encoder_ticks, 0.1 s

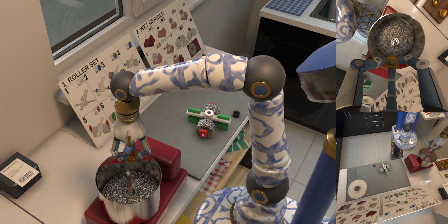R joints 1 7 19 105 -2 69 15, 428 114 1144, -1 0 -100, 100 8 -1, 27, tips 0 -23 145, 19 11 145, -17 10 144. Torso joints 588. Base. Camera -41 657 1961, 40 -62 -67, -84 -55 1
2055,2122,2268,3245,2021,2835,2217,27,0,-23,145,19,11,145,-17,10,144,588,0,0,2048

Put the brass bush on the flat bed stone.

2052,2134,2269,3262,2021,2804,2216,12,0,2,131,-8,-9,125,7,-6,127,588,0,0,2048
